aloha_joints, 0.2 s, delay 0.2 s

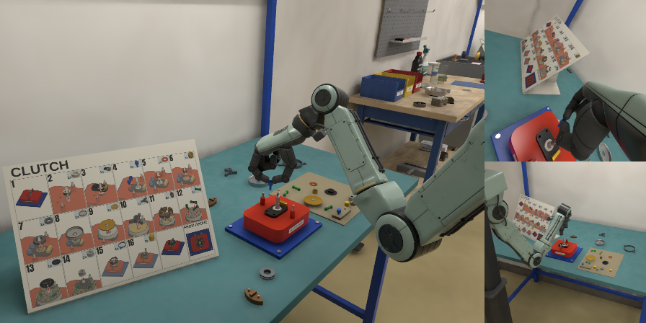R joints 24 21 112 28 -104 -33, 609 -114 152, 2 1 -100, 91 40 2, 0, tips 23 41 129, 25 67 131, 8 54 76, -14 51 68. Torso joints 681. Base. Camera 134 635 587, 56 -73 -39, -79 -61 3
[0.414, 0.375, 1.959, 0.491, -1.813, -0.581, 0.00, 0.023, 0.041, 0.129, 0.025, 0.067, 0.131, 0.008, 0.054, 0.076, -0.014, 0.051, 0.068, 0.681, 0.000, 0.000, 0.000]

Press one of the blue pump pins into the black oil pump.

[0.403, 0.300, 1.889, 0.480, -1.677, -0.650, 0.00, 0.023, 0.047, 0.127, 0.026, 0.061, 0.128, 0.008, 0.054, 0.076, -0.014, 0.051, 0.068, 0.681, 0.000, 0.000, 0.000]
